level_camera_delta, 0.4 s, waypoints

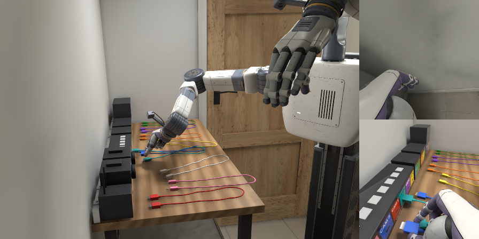R -152 496 1180, -57 82 -5, -9 0 100, 10, tips 16 26 124, 16 57 126, 6 45 63, -10 41 56, -22 41 51. L 199 119 546, 0 100 0, 77 0 64, 96, tips 15 12 123, 21 -106 124, 4 -106 125, -13 -107 122, -28 -104 102. Base. Camera 551, -1 29 96, 100 2 0

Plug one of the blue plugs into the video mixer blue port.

R486514491500500500490t502513497i502487496m500500500r500501500l501499501 L500500501 B500500500
